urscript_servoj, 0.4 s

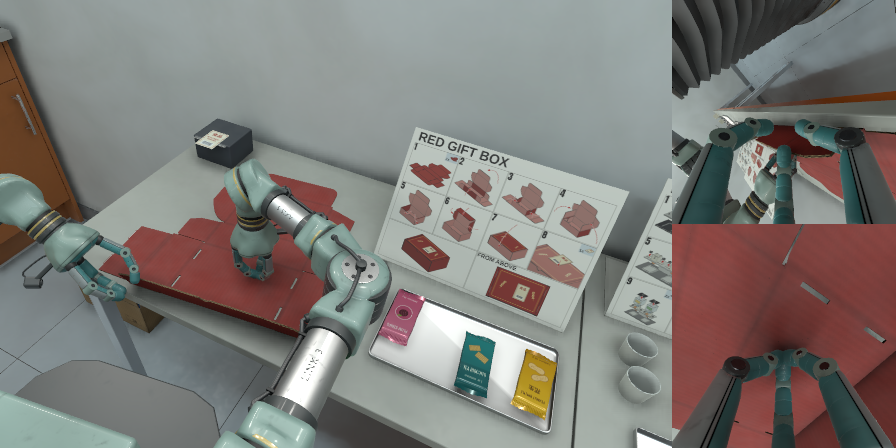R joints 90 13 -86 77 -129 114 27, 556 -35 16, 1 0 -100, -100 1 -1, 0, tips 0 -7 145, 5 1 146, -5 2 146. L joints 65 64 -59 119 -85 78 105, 400 168 68, -3 -75 -67, 16 65 -74, 30, tips 0 23 147, 20 -11 147, -20 -11 147. Torso joints 189. Base. Camera -19 -334 746, 72 17 -67, 28 -96 6
servoj([1.5712, 0.2340, -1.5054, 1.3444, -2.2479, 1.9879, 0.4635]) # right
rq_move(255) # right
set_thumb([0.000, -0.007, 0.145]) # right
set_index([0.005, 0.001, 0.146]) # right
set_middle([-0.005, 0.002, 0.146]) # right
servoj([1.1279, 1.1226, -1.0239, 2.0737, -1.4861, 1.3623, 1.8358]) # left
rq_move(202) # left
set_thumb([0.000, 0.023, 0.147]) # left
set_index([0.020, -0.011, 0.147]) # left
set_middle([-0.020, -0.011, 0.147]) # left
set_torso([0.189])
set_base([0.000, 0.000, 0.0000])

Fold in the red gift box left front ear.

servoj([1.5463, 0.2328, -1.5145, 1.3391, -2.2560, 1.9725, 0.4667]) # right
rq_move(168) # right
set_thumb([0.000, 0.023, 0.123]) # right
set_index([-0.032, -0.018, 0.109]) # right
set_middle([0.032, -0.018, 0.109]) # right
servoj([1.2166, 1.0245, -1.0422, 1.8858, -1.5002, 1.4781, 1.7463]) # left
set_middle([-0.020, -0.012, 0.147]) # left
